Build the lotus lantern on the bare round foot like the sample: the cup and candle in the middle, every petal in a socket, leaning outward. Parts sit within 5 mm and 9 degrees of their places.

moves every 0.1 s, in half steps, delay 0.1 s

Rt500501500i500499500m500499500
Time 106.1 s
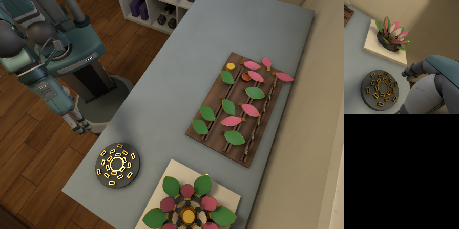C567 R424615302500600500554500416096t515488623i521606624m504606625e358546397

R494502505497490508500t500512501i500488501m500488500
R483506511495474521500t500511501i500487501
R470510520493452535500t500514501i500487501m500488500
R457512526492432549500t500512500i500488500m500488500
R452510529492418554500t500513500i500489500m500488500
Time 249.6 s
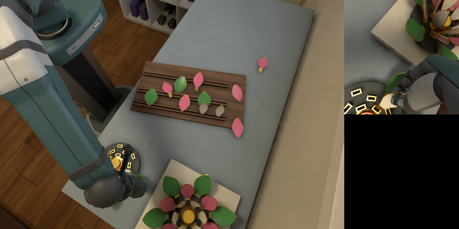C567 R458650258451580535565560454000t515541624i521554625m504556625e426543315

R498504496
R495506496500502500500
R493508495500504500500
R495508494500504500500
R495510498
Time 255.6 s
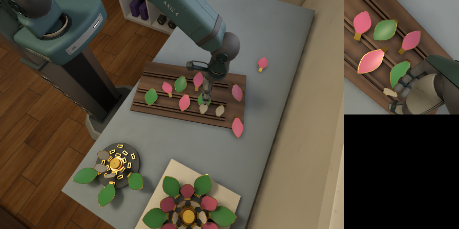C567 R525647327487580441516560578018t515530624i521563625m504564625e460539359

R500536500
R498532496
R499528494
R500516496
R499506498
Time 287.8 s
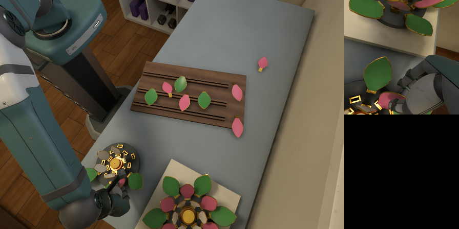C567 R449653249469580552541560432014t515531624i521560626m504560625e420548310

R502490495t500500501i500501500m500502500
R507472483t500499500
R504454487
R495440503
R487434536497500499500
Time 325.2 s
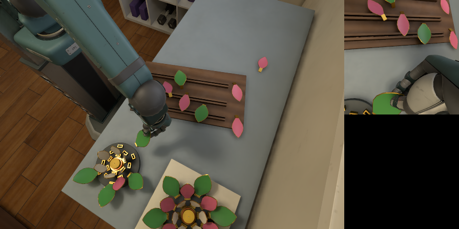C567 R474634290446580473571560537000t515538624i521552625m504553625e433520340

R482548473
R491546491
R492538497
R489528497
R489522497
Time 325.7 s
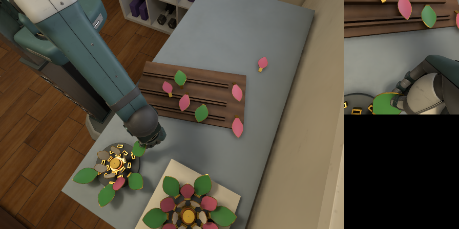C567 R469646285445580476573560533000t515538624i521552625m504553625e434527333

R491518496
R495512498
R497504499
hold
hold
R499502498
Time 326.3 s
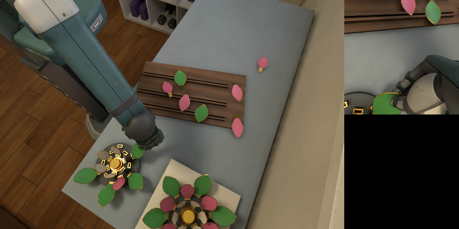C567 R468649284445580476573560533000t515538624i521552625m504553625e434529332

R499506498499502498500
R499510498
R500510500500500500500
R500508500
R500508500
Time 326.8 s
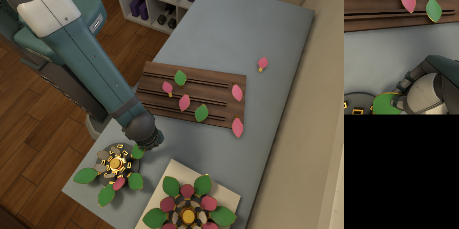C567 R467651283445580476573560532000t515538624i521552625m504553625e434530331

R500508500
R501508502
R504510503
R504512503
R505514502
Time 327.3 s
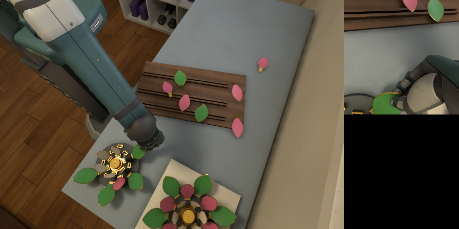C567 R468653284445580476573560532000t515538624i521552625m504553625e435531330

R505514502
R504510503
R501508502
hold
R500502500
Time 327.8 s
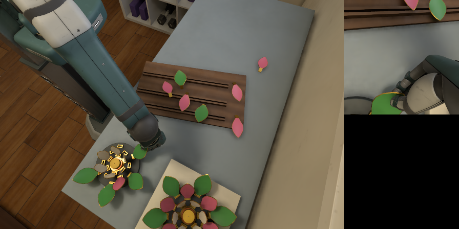C567 R469656284445580476573560532000t515538624i521552625m504553625e437533330

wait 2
Rt500504499i500498499m500499500
Rt500499500i500499500m500499500
Rt500498500i500502500m500502500
Rt500496500i500504500m500504500
Rt500494500i500509500m500508500
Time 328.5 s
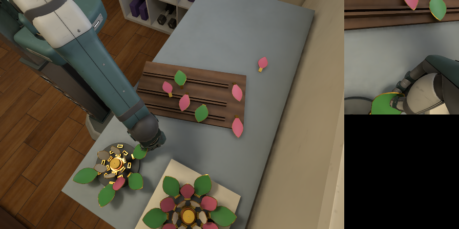C567 R469656284445580476573560532003t515536624i521553626m504554625e437533330

Ri500508500
Rt500498500i500505500m500504500
hold
R509494504t500499500i500502500m500502500
R526484511
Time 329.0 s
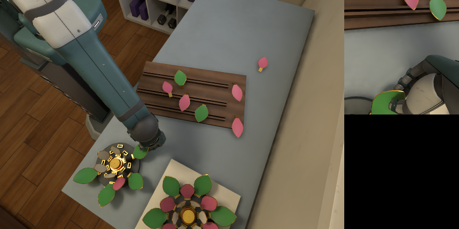C567 R469656284445580476573560532014t515532624i521561625m504561625e437533330

R537470528500496500500t500493500i500507500m500507500
R537462546500490500500
R533464577500478500500
R531478612500464500500
R530490633500454500500
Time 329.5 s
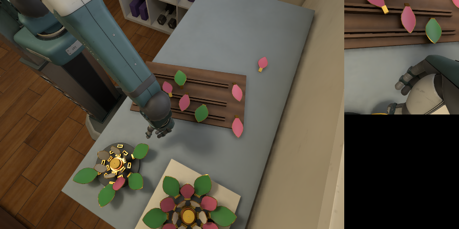C567 R478649297448580469569560541028t515525624i521568625m504568625e439528337

R529496640500450500500
R531498639501448502500
R533500638501446502500
R535502637500444500500
R535502637500444500500
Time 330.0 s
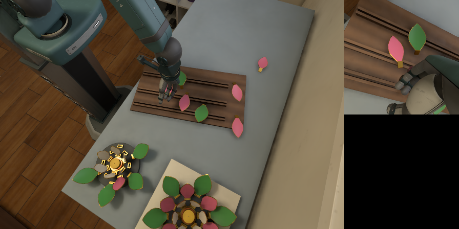C567 R486648334468580449543560568028t515525624i521569625m504568625e444519358

R536506636500446500500
R537510634500446500500
R536516632500446500500
R536524627500450500500
R531532603500460500500
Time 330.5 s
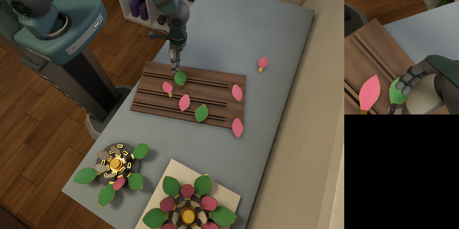C567 R497650369497580440505560580028t515525624i521569625m504568625e448519378

R522540570500472500500
R512534537500484500500
R505518513
hold
hold
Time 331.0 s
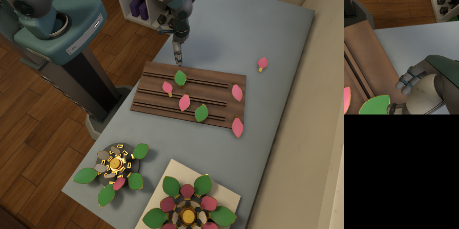C567 R501657382507580440490560579028t515525624i521569625m504568625e454525387

hold
R498520496500498500500
R494540492500496500500
R495544487500494500500
R497538481500494500500
R499522476
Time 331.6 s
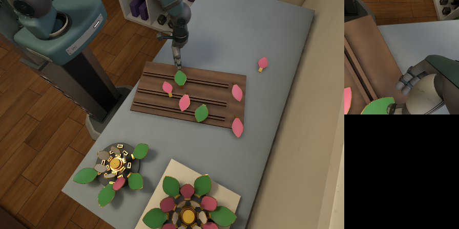C567 R500664380509580440489560579028t515525624i521569625m504568625e457529387

R502508474
R503500471
R504498473
R502490479
R502482483
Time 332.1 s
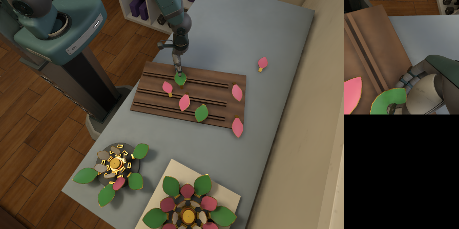C567 R501666374510580441487560579028t515525624i521569625m504568625e459531383

R502474486
R502472483
R502474481
R503478480t500505500i500495500m500495500
R502488490
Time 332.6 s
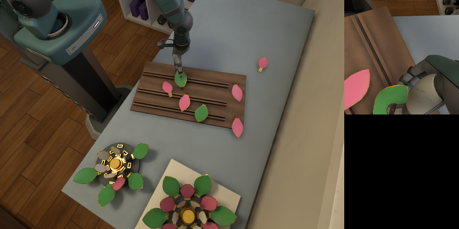C567 R501660369510580441487560579028t515525624i521569625m504568625e456527380

R500498500i500495500m500495500
R498504505t500504500i500494500m500495500
R499504507t500503500i500495500m500495500
R499504507t500503500i500494500m500495500
R500504504t500504500i500494500m500495500
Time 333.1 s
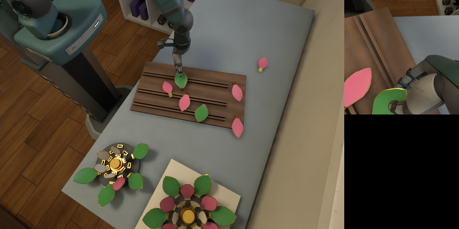C567 R502659369509580441487560579015t515531624i521561626m504561625e455526380

R498504505t500504500i500494500m500495500
R498504505t500504500i500494500m500495500
Rt500504500i500494499m500495500
Rt500504500m500495500
R500500500t500502499i500497499m500499499
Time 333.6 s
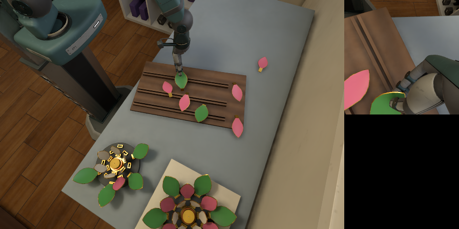C567 R501660370509580441487560579003t515536624i521553626m504554626e456527381

Rt501506498i500496499m500499499
R500496500t501508497i500494498m500499498
R500490500
R500482500t501508498i499494498m500497499
R500476500
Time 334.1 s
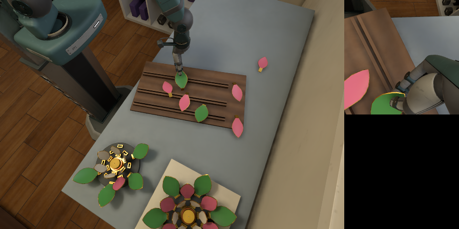C567 R501660370510580441487560579000t515537624i522551626m504553625e455526381

R500466500
R500464500
R500476500
hold
R500498500
